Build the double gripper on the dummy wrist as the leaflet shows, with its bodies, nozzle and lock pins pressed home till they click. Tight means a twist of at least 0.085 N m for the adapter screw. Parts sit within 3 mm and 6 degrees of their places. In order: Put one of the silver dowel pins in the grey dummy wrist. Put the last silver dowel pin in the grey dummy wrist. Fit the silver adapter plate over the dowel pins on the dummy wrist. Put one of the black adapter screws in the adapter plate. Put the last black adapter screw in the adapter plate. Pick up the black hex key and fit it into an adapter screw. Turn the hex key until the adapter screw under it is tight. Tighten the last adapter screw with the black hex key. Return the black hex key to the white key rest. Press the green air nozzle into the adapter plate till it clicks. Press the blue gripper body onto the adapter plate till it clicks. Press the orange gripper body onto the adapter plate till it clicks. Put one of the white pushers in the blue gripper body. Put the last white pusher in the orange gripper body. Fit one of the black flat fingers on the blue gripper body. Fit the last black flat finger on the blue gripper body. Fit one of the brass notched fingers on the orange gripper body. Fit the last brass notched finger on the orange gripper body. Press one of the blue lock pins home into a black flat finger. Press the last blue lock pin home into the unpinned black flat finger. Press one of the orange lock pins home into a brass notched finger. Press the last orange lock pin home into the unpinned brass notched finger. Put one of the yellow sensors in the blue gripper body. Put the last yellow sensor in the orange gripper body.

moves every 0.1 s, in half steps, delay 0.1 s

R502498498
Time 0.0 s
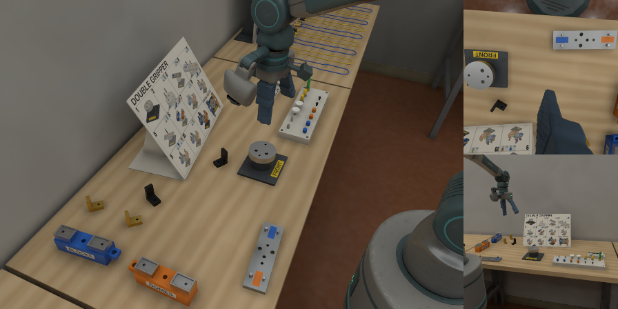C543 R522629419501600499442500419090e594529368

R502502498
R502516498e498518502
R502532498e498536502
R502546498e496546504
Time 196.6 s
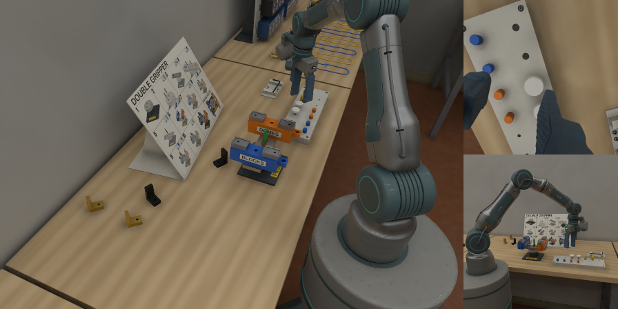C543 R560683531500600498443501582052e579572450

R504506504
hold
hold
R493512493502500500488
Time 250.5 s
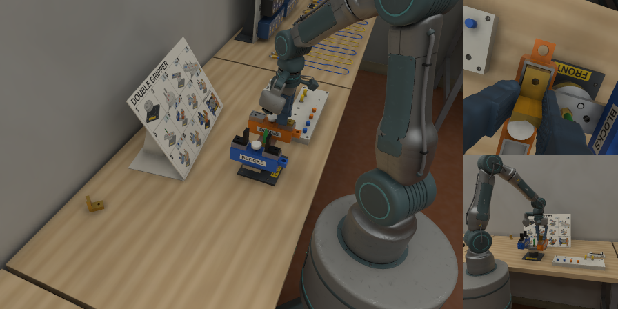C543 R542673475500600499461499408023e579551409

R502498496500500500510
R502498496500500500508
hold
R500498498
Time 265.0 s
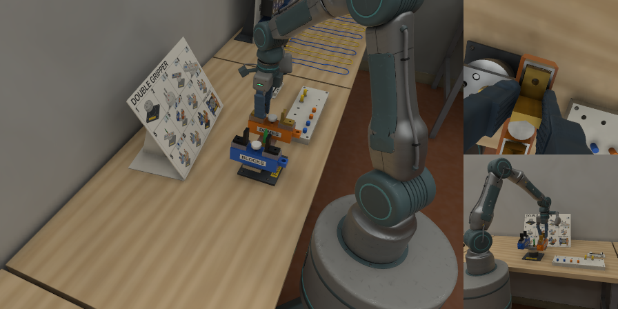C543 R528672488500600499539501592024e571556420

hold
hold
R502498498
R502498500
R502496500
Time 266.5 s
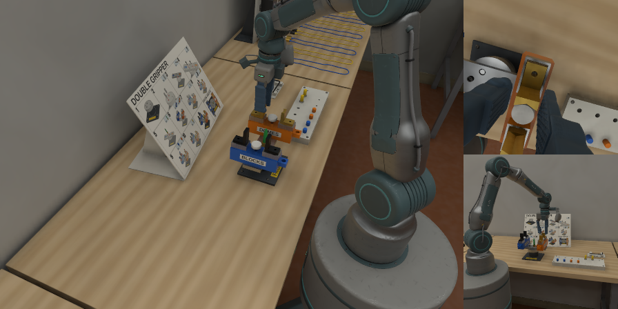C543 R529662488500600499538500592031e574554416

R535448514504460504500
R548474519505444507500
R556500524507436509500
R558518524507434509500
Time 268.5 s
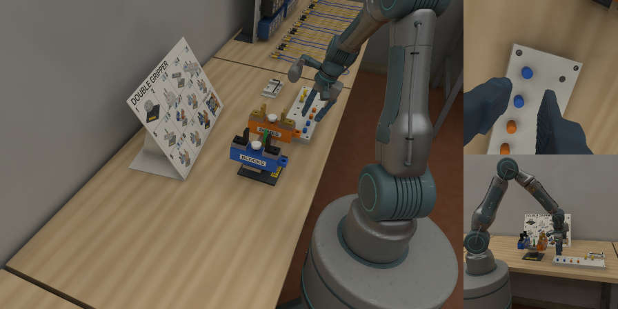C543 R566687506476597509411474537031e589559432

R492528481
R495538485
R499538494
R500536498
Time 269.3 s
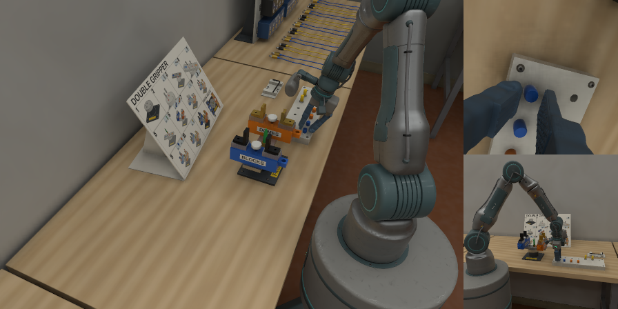C543 R565699504475596509411474537021e587563439

R502510498
hold
hold
hold
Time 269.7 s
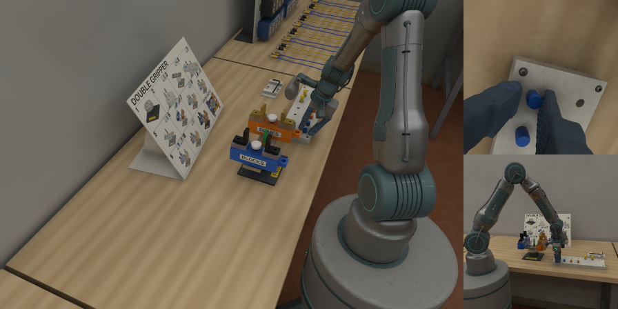C543 R565702504476596510411474537021e587564441

hold
R500500496500502500487
hold
hold
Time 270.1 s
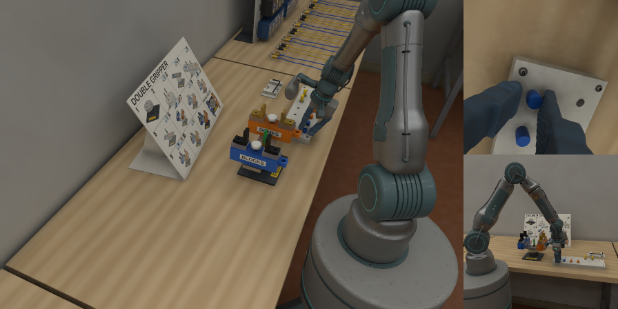C543 R565702504476597510411474538020e587564441

hold
R500498498
R500498498500500500494
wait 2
R500488498
R500476498
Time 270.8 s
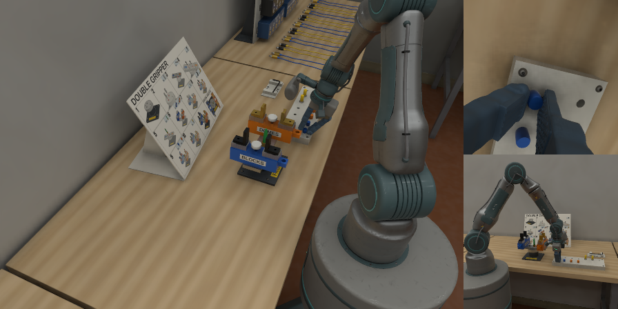C543 R565702504476597509411474538014e587564441

R500464496
R500454496500498500500
R497434494500496500500
R491410491500492498500
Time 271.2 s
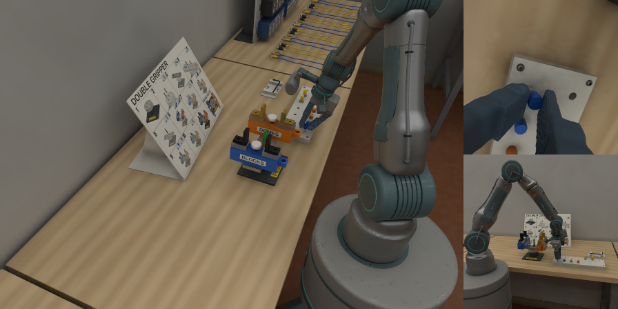C543 R565694504476597509411474537014e588560434

R480392480500484496500
R467384471500476496500
R454388459498468496500
R445394450498460496500
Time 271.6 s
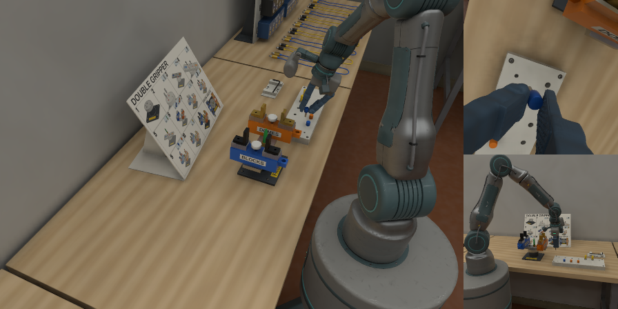C543 R561675501477597508407476527014e587554421

R435404443498452496500
R430410437496446496500
R423420430496440496500
R417430425496436498500
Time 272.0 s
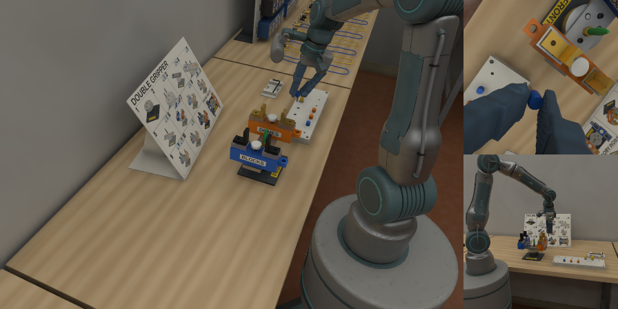C543 R549655489480598500402480496014e586550407

R411442421494434499500
R408454418494432501500
R404470416494428503500
R402488414491426507500
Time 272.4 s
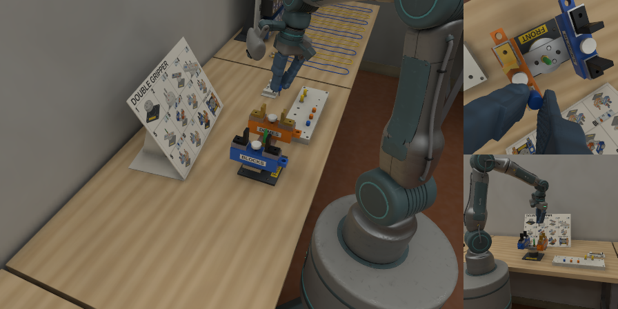C543 R531642474485598490414482452014e584549401

R406516416491430509500
R413544423491436509500
R434572439493450507500
R456590459495466506500
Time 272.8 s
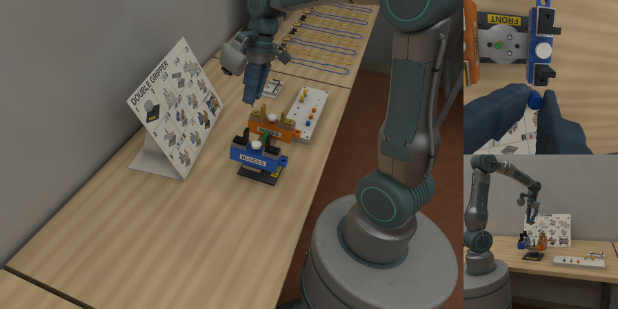C543 R512645457489597479448476418014e577550403

R478584478495484506500
R493564491498494504500
R500534498
hold
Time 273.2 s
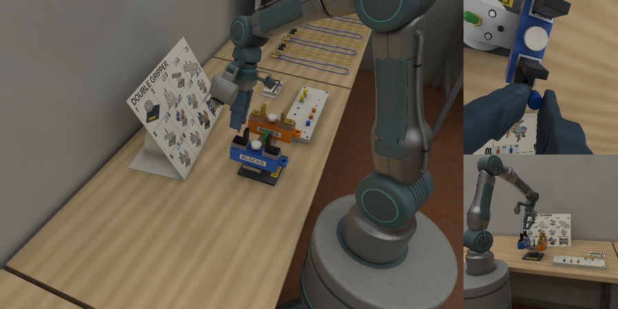C543 R506661452490596474462472412014e570553409

hold
hold
R500508498
R500514498
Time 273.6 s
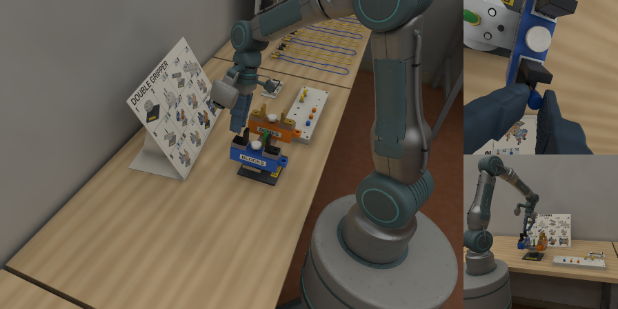C543 R506663452490596474463472412014e569553409

R500514498
R502508498502500500500
R502506498
R502504496
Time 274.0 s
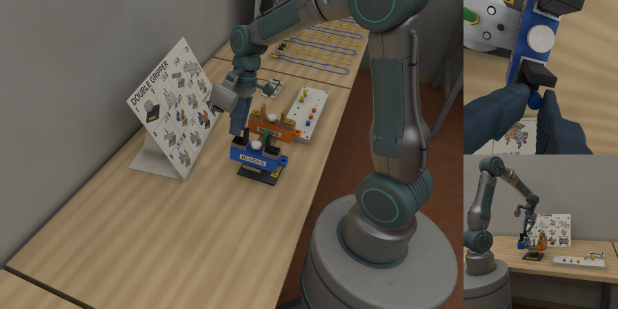C543 R506666452490596475463473411014e568553410

hold
R502500498
hold
hold
R500504498
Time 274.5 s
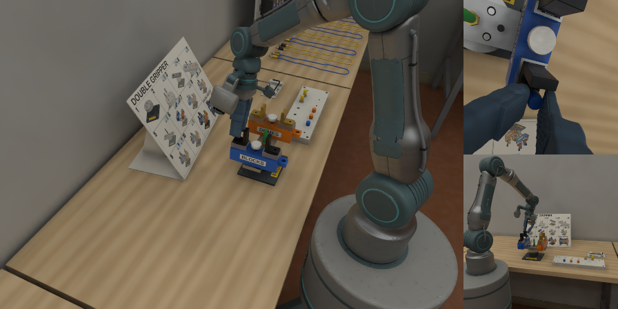C543 R506667452490596475463473411014e568553410

R500508498
R500512496
R500514496
R500516496
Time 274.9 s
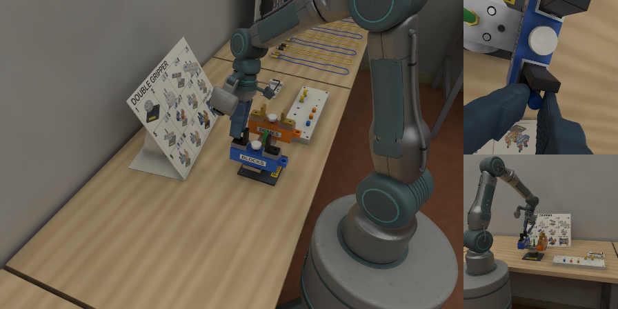C543 R506668452490596475462473411014e568554411

R500514496
R500514496
R500516496
R500516496
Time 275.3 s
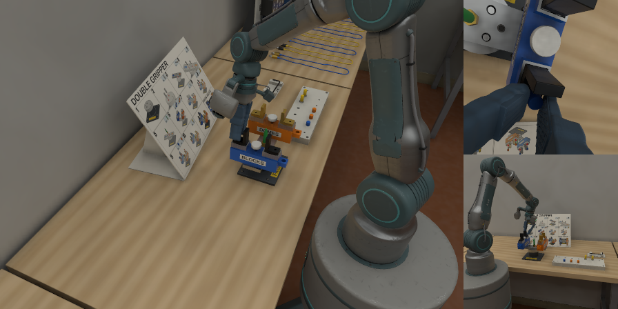C543 R506671452490596475462473411014e567554412

R500512496
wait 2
R500504496
R500498496
R500496496
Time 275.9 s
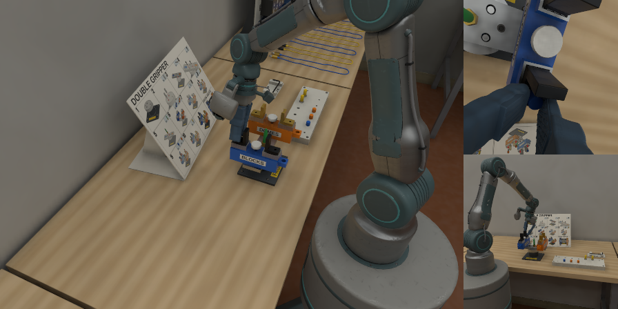C543 R506671452490596475462473411014e567554412

hold
hold
R500496496500500500510
R500496496500500500507
hold
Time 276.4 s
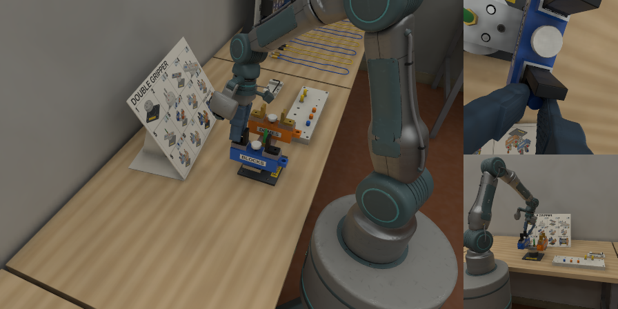C543 R506671452490596475462473411014e567554412

hold
hold
R500498496
hold
R500498496
